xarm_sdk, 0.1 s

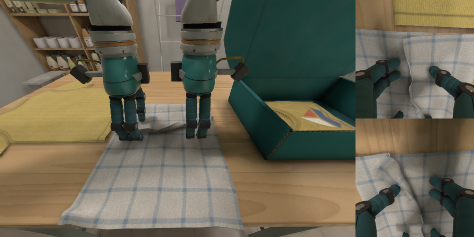R 398 -36 23, -3 -2 -100, -100 1 3, 48, tips 0 -33 146, 12 32 147, -12 32 147. L 394 92 21, -4 0 -100, 100 -1 -4, 48, tips 0 33 145, 12 -32 147, -12 -32 147. Base. Head 0 40. Camera 193 0 209, 77 0 -64, 0 -100 0
right.set_servo_cartesian([398.4, -36.3, 23.3, 178.4, -0.9, -90.3])
right.set_gripper_position(324)
right.move_thumb(0.0, -33.0, 145.6)
right.move_index(11.5, 32.1, 146.7)
right.move_middle(-11.5, 32.2, 146.8)
left.set_servo_cartesian([393.6, 92.2, 21.0, -177.9, -0.1, 89.7])
left.set_gripper_position(321)
left.move_thumb(0.0, 32.9, 145.3)
left.move_index(11.5, -31.8, 146.8)
left.move_middle(-11.5, -31.7, 146.8)
base.move(0.0, 0.0, 0.0)
head.move(0.0, 40.0)

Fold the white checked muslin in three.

right.set_servo_cartesian([397.8, -39.3, 23.3, 177.9, -0.7, -89.3])
right.set_gripper_position(327)
right.move_thumb(0.0, -32.9, 145.6)
right.move_index(11.5, 32.2, 146.7)
right.move_middle(-11.5, 32.9, 146.8)
left.set_servo_cartesian([392.0, 92.2, 20.5, -177.6, -0.1, 89.7])
left.set_gripper_position(322)
left.move_thumb(0.0, 33.0, 145.2)
left.move_index(11.5, -32.0, 146.8)
left.move_middle(-11.5, -31.8, 146.8)
